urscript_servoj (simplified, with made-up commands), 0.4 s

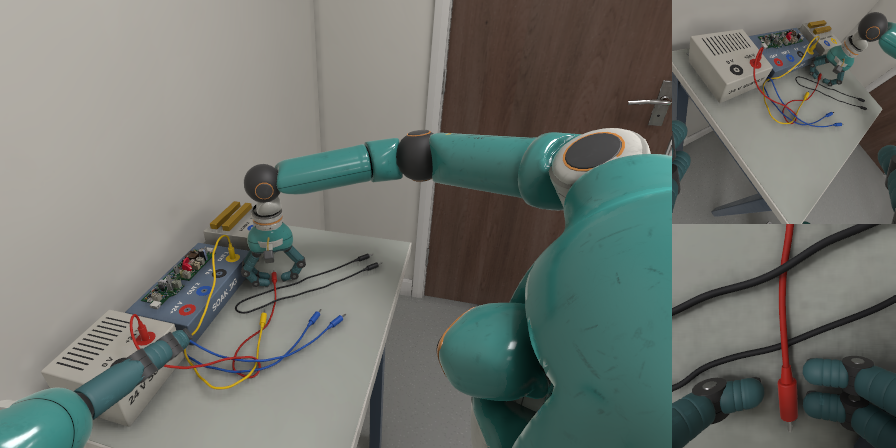R joints 69 55 -60 71 80 -84 2, 554 -322 1, 1 0 -100, 90 44 0, 23, tips 0 -21 129, 12 19 130, -12 19 130. L joints 47 59 -3 114 -81 79 -74, 460 172 279, 32 -74 -59, -65 -63 43, 126, tips 0 75 145, 12 -74 147, -12 -74 147. Torso joints 480. Base. Camera 202 327 574, 27 -82 -51, -96 -29 -3
right: servoj([1.2033, 0.9661, -1.0390, 1.2345, 1.3884, -1.4668, 0.0379])
right: rq_move(209)
right: set_thumb([0.000, -0.021, 0.129])
right: set_index([0.012, 0.019, 0.130])
right: set_middle([-0.012, 0.019, 0.130])
left: servoj([0.8156, 1.0364, -0.0467, 1.9967, -1.4211, 1.3824, -1.2834])
left: rq_move(0)
left: set_thumb([0.000, 0.075, 0.145])
left: set_index([0.012, -0.074, 0.147])
left: set_middle([-0.012, -0.074, 0.147])
set_torso([0.480])
set_base([0.000, 0.000, 0.0000])

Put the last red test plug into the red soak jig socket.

right: servoj([1.2019, 0.9660, -1.0393, 1.2353, 1.3879, -1.4660, 0.0381])
right: rq_move(227)
right: set_thumb([0.000, -0.017, 0.129])
right: set_index([0.012, 0.014, 0.130])
right: set_middle([-0.012, 0.014, 0.130])
